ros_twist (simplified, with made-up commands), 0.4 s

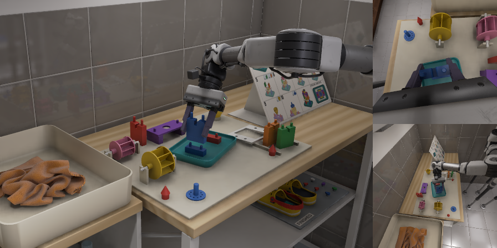R 700 279 103, -9 59 -80, 99 15 0, 55. Base. Camera 27 1183 590, 57 -73 -38, -78 -62 2

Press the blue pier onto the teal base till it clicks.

twist: {linear: {x: 0.013, y: -0.015, z: -0.034}, angular: {x: -0.01, y: 0.02, z: 0.00}}
gripper: {position: 0.045}
cmd_vel: {linear: {x: 0.000, y: 0.000}, angular: {z: 0.000}}
